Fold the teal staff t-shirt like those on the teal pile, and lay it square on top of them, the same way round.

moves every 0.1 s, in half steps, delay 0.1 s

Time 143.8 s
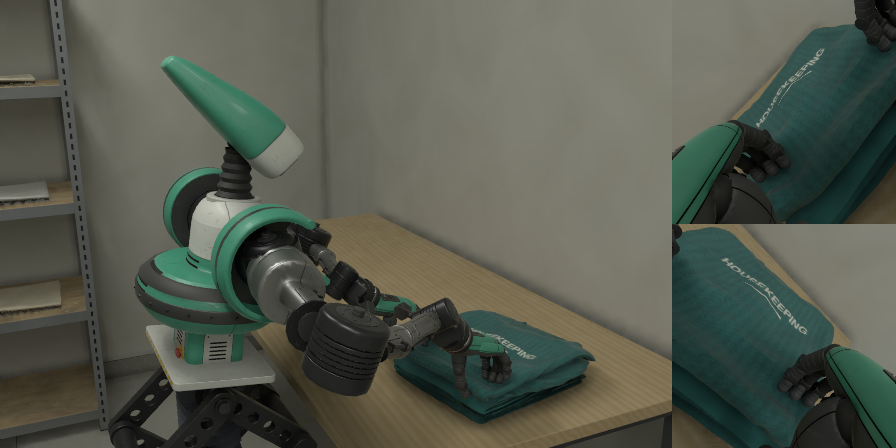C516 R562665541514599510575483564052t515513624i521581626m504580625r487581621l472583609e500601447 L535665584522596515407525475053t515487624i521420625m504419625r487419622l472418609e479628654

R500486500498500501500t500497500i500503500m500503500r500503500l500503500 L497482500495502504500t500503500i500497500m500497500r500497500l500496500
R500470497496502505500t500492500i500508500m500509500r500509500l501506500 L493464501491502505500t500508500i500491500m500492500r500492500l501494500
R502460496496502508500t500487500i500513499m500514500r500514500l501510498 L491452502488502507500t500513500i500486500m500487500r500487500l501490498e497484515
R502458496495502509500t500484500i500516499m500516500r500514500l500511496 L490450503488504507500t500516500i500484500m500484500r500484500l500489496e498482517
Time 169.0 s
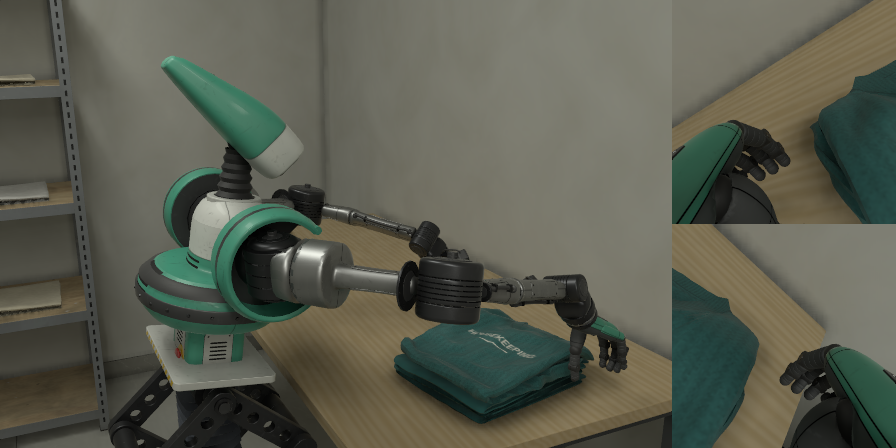C516 R620663551501600500586499551070t515505625i521590625m504589625r487589622l473589609e538595483 L569664639502600501421502439058t515490625i521417625m504417625r488417622l473414609e476605667

R493458485500498503500 L475460494498506504500e484484518
R489454486498498504500 L477456490497508502500e485480517
R483456485 L476454488498508504500
R482450486497498502500 L476450488500506503500
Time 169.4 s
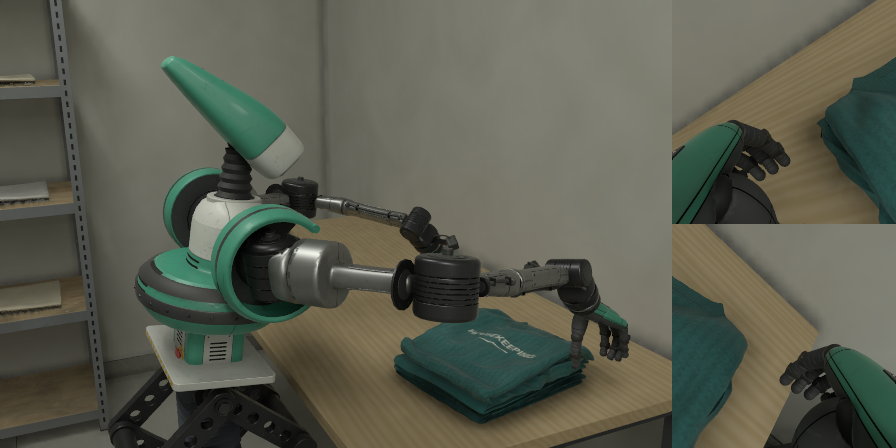C516 R618654548499600500585501552070t515505625i521590625m504589625r487589622l473589609e536593479 L564655637500600499418499443058t515490625i521417625m504417625r488417622l473414609e473602671

R479452486497498502500 L476450488500506503500
R477454487498498504500 L477452490498506501500
R479458489e485480481 L481454492498504501500
R479460489e486480483 L483458491500504503500
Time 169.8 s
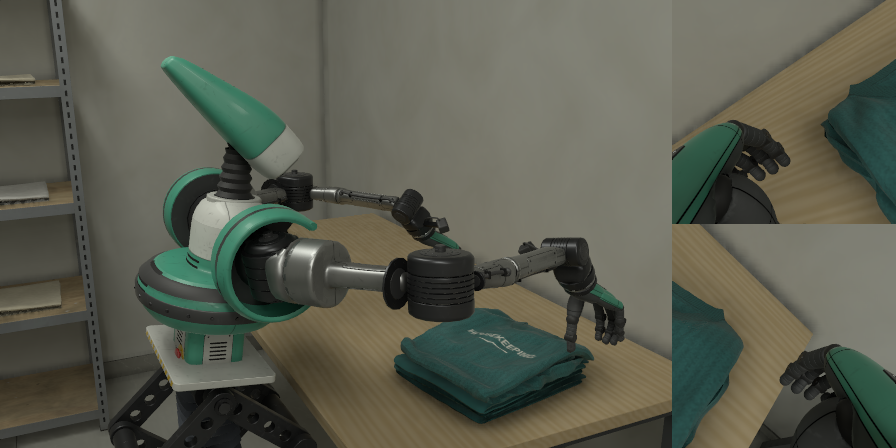C516 R614645546497600498585503553070t515505625i521590625m504589625r487589622l473589609e533589475 L560645635499600499416498446058t515490625i521417625m504417625r488417622l473414609e470598673

R480462490500498503500e488488484 L484460492500504503500
R480468490498498504500 L484464492498504501500
R484470492 L487468493498504501500
R490480497 L492480496
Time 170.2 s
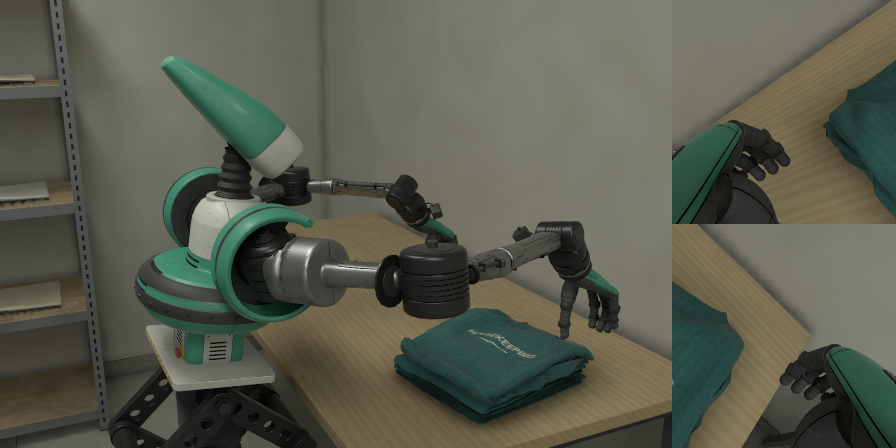C516 R610638544496600498584505554070t515505625i521590625m504589625r487589622l473589609e531587472 L557638633498600498414497449058t515490625i521417625m504417625r488417622l473414609e469595674

hold
R500498500
hold
hold
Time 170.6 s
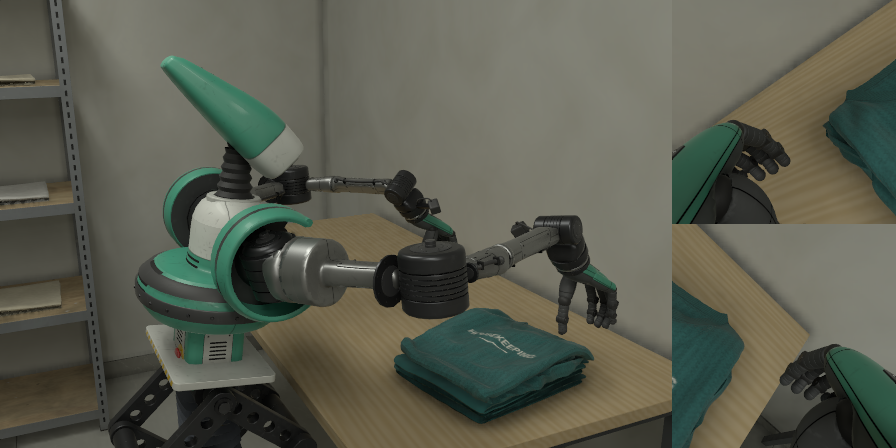C516 R609637543496600498584505554070t515505625i521590625m504589625r487589622l473589609e531587472 L556637633497600498414497449058t515490625i521417625m504417625r488417622l473414609e469595674

hold
R488490497498498501500t500494500i500505500m500506500r500506500l500507497 L488488491498502501500t500506500i500493500m500494500r500493500l500494499
R477482493497496502500t500488500i500511500m500511500r500511500l499512495 L478478484500506503500t500512500i500488500m500488500r500488500l499490498
R468474492497494502500t500485498i500514499m500516500r500516500l500511496 L470468478500510503500t500516500i500485500m500484500r500484500l499487496
R465472491497494502500i500510499m500511500l499511494 L466466476500510503500t500517498i500484499m500483500r500483499l500488494e491478505
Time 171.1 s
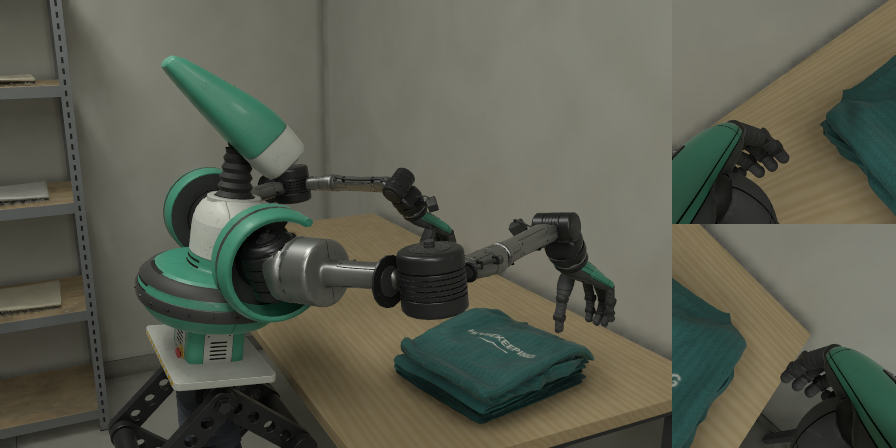C516 R607635543495600497583506555082t515498625i521596626m504595625r487596622l473593608e530587471 L554635631496600498413496451070t515496625i521410626m504411625r488410622l472408608e468594675

R461468489498494504500 L462462471498512504500l500492496
R457466488496492505500l499504498 L458460469499514506500i500495499
R453462486495492506500l500500501 L455454464498516507500
R449458486495490506500 L449448461498516507500
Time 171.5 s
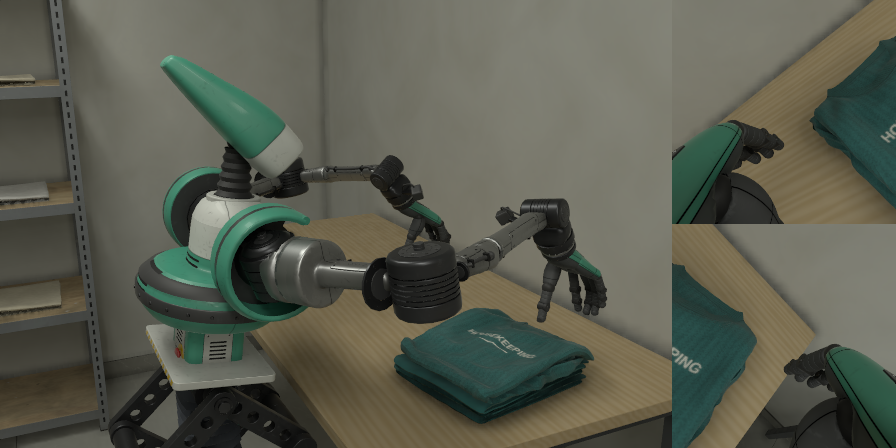C516 R598628540493600494580510559096t515488623i521604625m504606625r487607622l472604602e526586466 L545626625493600498409493460096t515512623i521394624m504394626r487393621l472396603e466589676

R445456485495490506500l500501500 L445446459498518507500
R439452484495490506500l500502499 L443444456498518507500
R439452484493490508500 L442440454498520507500
R439452484493488508500 L442442454499520508500e501470494
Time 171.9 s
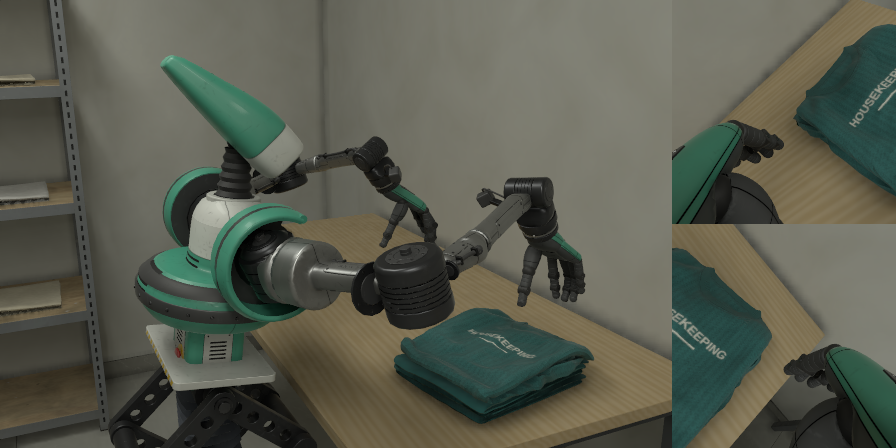C516 R586618537489599490575515564096t515488623i521604625m504606625r487607622l472604602e522586462 L534615616489599497405488472096t515512623i521394624m504394626r487393621l472396602e465585676

R442454484493488508500 L444444457499518508500e501464492
R446456483495490506500 L448446459498518507500
R452458487495492506500 L452450461499516506500
R455464487495492506500 L456456466499514506500
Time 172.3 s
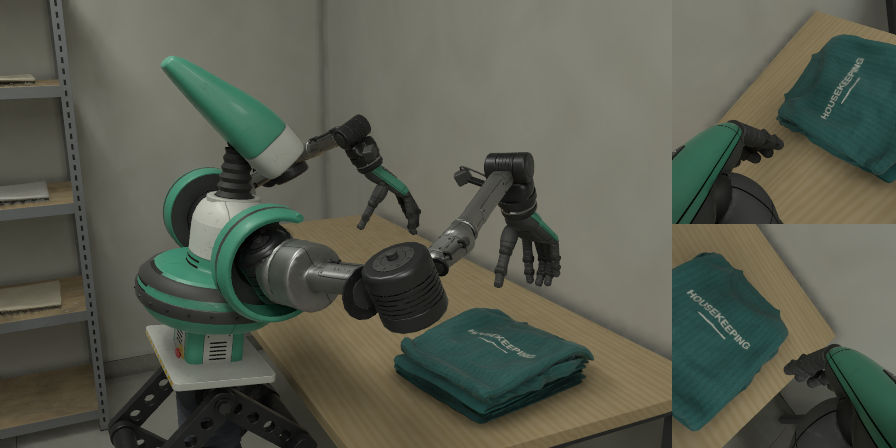C516 R575609533486598485570521569096t515488623i521604625m504606625r487607622l472604602e519586459 L522603607484599498402484485096t515512623i521394624m504394626r487393621l472396602e465578674

R461468489496492505500 L462462471498512504500
R465472491498494504500 L466466476498512504500
R468474492498494504500 L469470476498510504500
R474478492495496504500 L474474480498508504500e498476491
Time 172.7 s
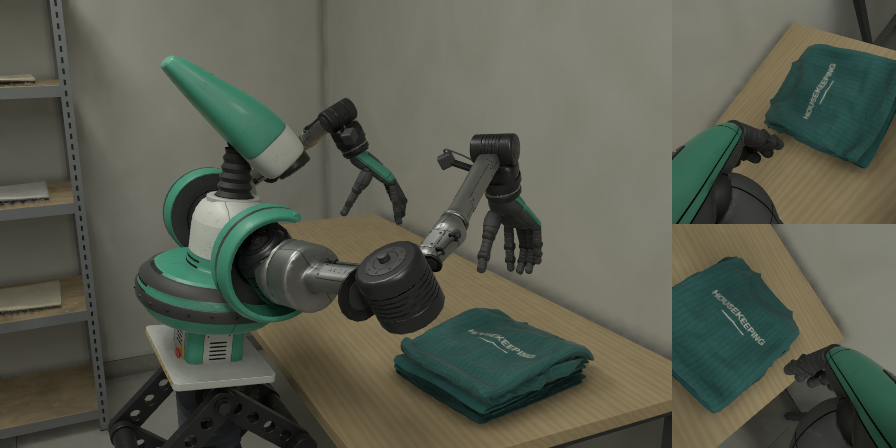C516 R567603531484597482565524572096t515488623i521604625m504606625r487607622l472604602e518585458 L514596601481598499402481494096t515512623i521394624m504394626r487393621l472396602e466575672

R484486495 L485484487e492476496
L495492496500502503500e496488498
hold
hold
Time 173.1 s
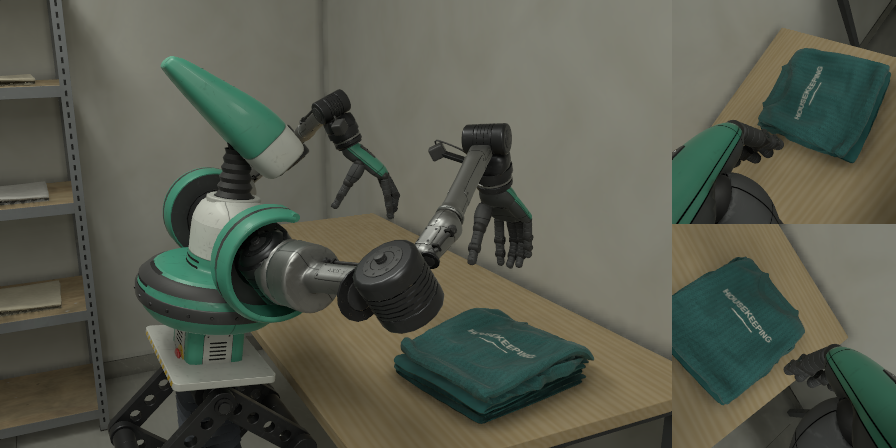C516 R564600530483596480564526572096t515488623i521604625m504606625r487607622l472604602e518585458 L511593599479598499402479497096t515512623i521394624m504394626r487393621l472396602e466572671

hold
hold
L500500500
hold
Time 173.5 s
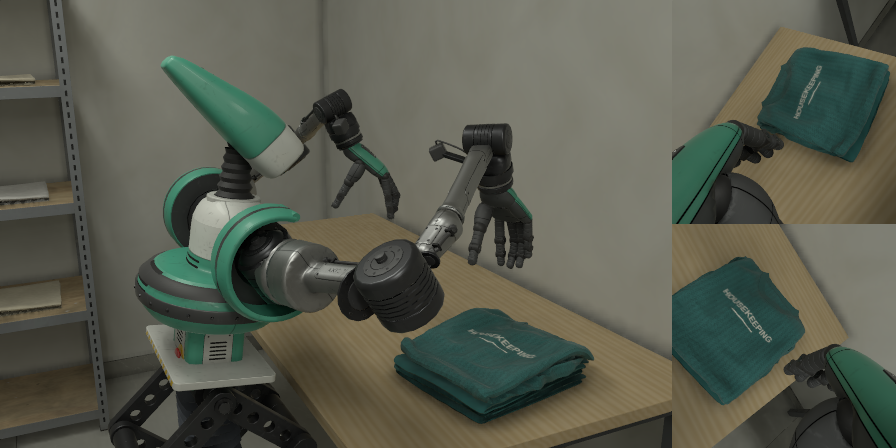C516 R564600530483596480564526572096t515488623i521604625m504606625r487607622l472604602e518585458 L512593599479598499402479497096t515512623i521394624m504394626r487393621l472396602e466572671

hold
hold
L500500500
hold
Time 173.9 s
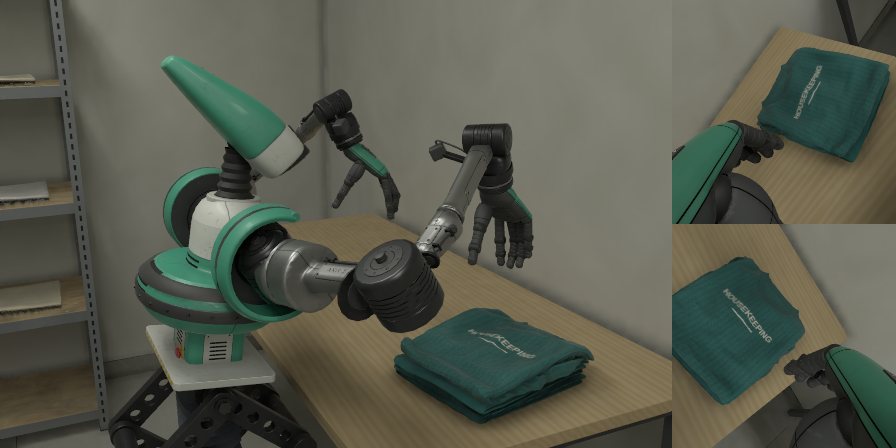C516 R564600530483596480564526572096t515488623i521604625m504606625r487607622l472604602e518585458 L512593599479598499402479497096t515512623i521394624m504394626r487393621l472396602e466572671

hold
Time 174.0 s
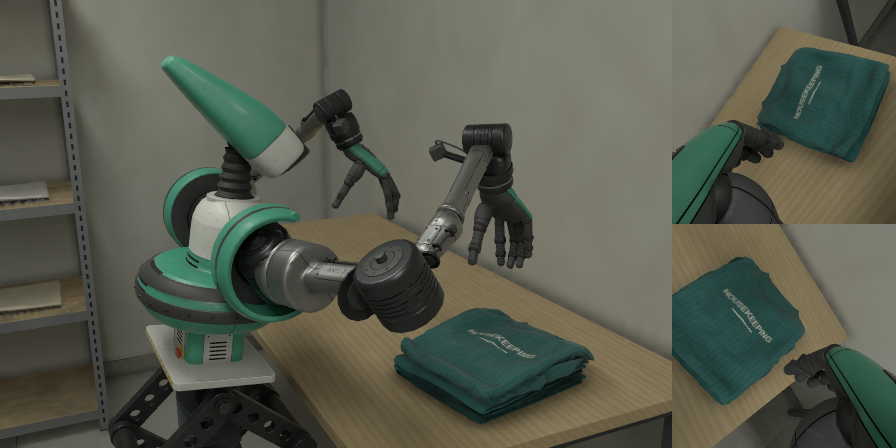C516 R564600530483596480564526572096t515488623i521604625m504606625r487607622l472604602e518585458 L512593599479598499402479497096t515512623i521394624m504394626r487393621l472396602e466572671

hold
hold
hold
hold
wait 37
done
